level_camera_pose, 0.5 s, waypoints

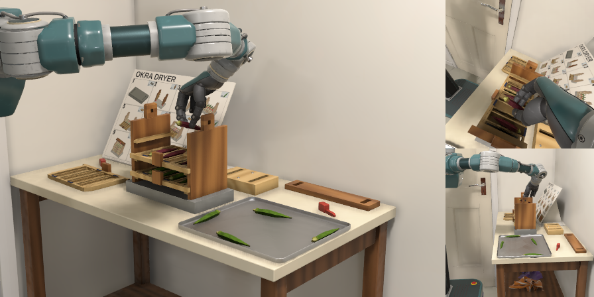R -87 361 1667, -18 95 -27, -74 5 67, 10, tips 15 32 125, 24 58 125, 6 57 126, -10 43 57, -21 41 52. Base. Camera 1342, 0 25 97, 100 0 0
R478590667482595473426505567010t500500500i500500500m500500500r500500500l500500500 B500500500

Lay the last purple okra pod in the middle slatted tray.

R474607667482595473426505567000t499508497i500498500m499497499
